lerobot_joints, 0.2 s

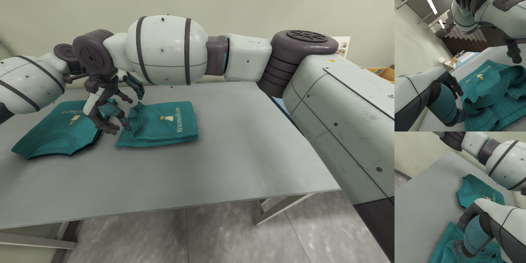R joints 131 2 -89 92 93 -69 -1, 597 303 883, 3 -26 -97, -1 97 -26, 37, tips 21 29 153, 30 86 155, 6 86 154. L joints 105 58 -60 79 131 -74 -70, 800 324 886, 5 -36 -93, -13 92 -37, 36, tips 22 -30 153, 30 -86 154, 6 -86 154. Torso joints 273. Base. Head 2 46. Camera 260 3 1223, 70 3 -72, 4 -100 0
{"right_j1.pos": 130.6, "right_j2.pos": 2.0, "right_j3.pos": -88.6, "right_j4.pos": 92.1, "right_j5.pos": 92.9, "right_j6.pos": -69.5, "right_j7.pos": -0.9, "right_grip.pos": 31, "right_thumb_x.pos": 21.4, "right_thumb_y.pos": 29.1, "right_thumb_z.pos": 153.3, "right_index_x.pos": 29.8, "right_index_y.pos": 86.4, "right_index_z.pos": 154.9, "right_middle_x.pos": 5.7, "right_middle_y.pos": 86.3, "right_middle_z.pos": 154.3, "left_j1.pos": 104.8, "left_j2.pos": 58.4, "left_j3.pos": -60.4, "left_j4.pos": 78.5, "left_j5.pos": 130.8, "left_j6.pos": -74.2, "left_j7.pos": -70.0, "left_grip.pos": 31, "left_thumb_x.pos": 21.6, "left_thumb_y.pos": -29.5, "left_thumb_z.pos": 153.0, "left_index_x.pos": 30.0, "left_index_y.pos": -86.2, "left_index_z.pos": 154.1, "left_middle_x.pos": 5.8, "left_middle_y.pos": -86.4, "left_middle_z.pos": 154.4, "t1.pos": 273.2, "forward.pos": 0.0, "left.pos": 0.0, "turn_left.pos": 0.0, "pan.pos": 2.2, "tilt.pos": 45.9}

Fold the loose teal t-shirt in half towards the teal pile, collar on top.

{"right_j1.pos": 129.9, "right_j2.pos": 4.5, "right_j3.pos": -87.2, "right_j4.pos": 94.6, "right_j5.pos": 91.5, "right_j6.pos": -66.5, "right_j7.pos": 1.9, "right_grip.pos": 31, "right_thumb_x.pos": 21.5, "right_thumb_y.pos": 29.2, "right_thumb_z.pos": 153.4, "right_index_x.pos": 29.9, "right_index_y.pos": 86.4, "right_index_z.pos": 154.9, "right_middle_x.pos": 5.8, "right_middle_y.pos": 86.3, "right_middle_z.pos": 154.2, "left_j1.pos": 108.9, "left_j2.pos": 58.6, "left_j3.pos": -63.3, "left_j4.pos": 80.6, "left_j5.pos": 125.4, "left_j6.pos": -74.5, "left_j7.pos": -63.5, "left_grip.pos": 31, "left_thumb_x.pos": 21.5, "left_thumb_y.pos": -29.0, "left_thumb_z.pos": 152.7, "left_index_x.pos": 30.0, "left_index_y.pos": -86.3, "left_index_z.pos": 154.1, "left_middle_x.pos": 5.8, "left_middle_y.pos": -87.1, "left_middle_z.pos": 154.1, "t1.pos": 273.4, "forward.pos": -0.1, "left.pos": -0.1, "turn_left.pos": 0.0, "pan.pos": 2.3, "tilt.pos": 45.8}
